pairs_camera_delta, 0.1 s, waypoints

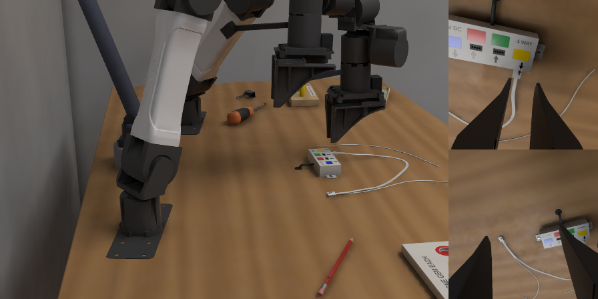R 92 -93 1199, -2 96 26, 2 -26 97, 75. L 212 -29 1332, 4 95 32, -10 -32 94, 26. Camera 446, -2 -95 -31

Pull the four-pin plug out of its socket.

L: position x=+4 y=+15 z=-2
